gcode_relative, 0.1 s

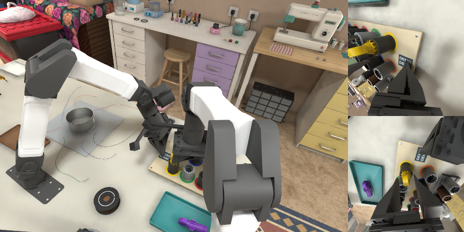R 323 -50 90, 0 0 -100, 88 47 0, 38. L 352 11 27, 5 -52 -85, 3 85 -52, 0. Camera -48 -221 620, 67 34 -66, 51 -86 8

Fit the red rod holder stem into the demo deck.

T1 G91 G1 X1.1 Y0.7 Z9.2 A0.1 B-0.1 C-0.1 S37.9
